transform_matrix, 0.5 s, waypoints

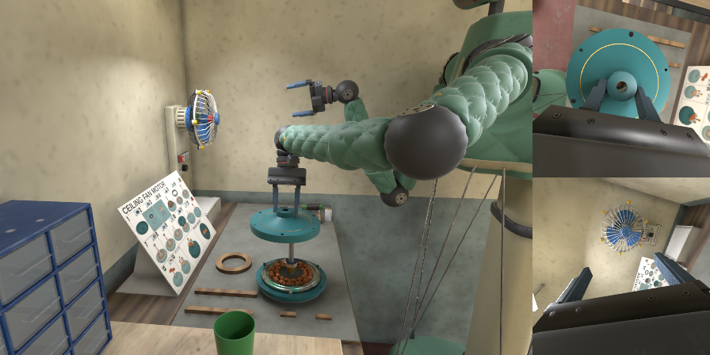R 701 2 1346, 98 11 -16, -10 -42 -90, 110. L 619 411 1056, -6 38 -92, 99 16 0, 50. Base. Camera 401 1270 1403, 30 -92 -27, -95 -31 0
right matrix: 0.173 -0.102 0.980 0.701 -0.899 -0.423 0.114 0.002 0.402 -0.901 -0.165 1.346; gripper: 0.110
left matrix: -0.146 0.987 -0.060 0.619 0.911 0.158 0.381 0.411 0.386 0.001 -0.923 1.056; gripper: 0.050
base: 0.000 0.000 0.000

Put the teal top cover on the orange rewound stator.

right matrix: 0.172 -0.103 0.980 0.701 -0.899 -0.422 0.114 0.001 0.402 -0.900 -0.165 1.346
left matrix: -0.203 0.975 -0.088 0.590 0.898 0.221 0.380 0.445 0.390 -0.002 -0.921 1.038; gripper: 0.040
